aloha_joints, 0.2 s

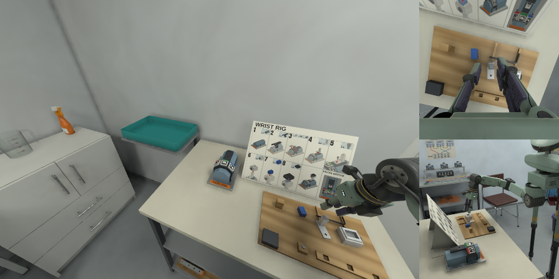R joints 93 90 -70 114 -85 90 9, 644 -246 923, 32 7 -95, 22 -98 0, 32. Torso joints 609. Base. Camera 239 33 1360, 79 31 -53, 37 -93 0
[1.628, 1.565, -1.219, 1.998, -1.482, 1.564, 0.165, 0.27, 0.609, 0.000, 0.000, 0.000]

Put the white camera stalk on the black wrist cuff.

[1.646, 1.544, -1.240, 1.999, -1.503, 1.552, 0.134, 0.27, 0.609, 0.000, 0.000, 0.000]
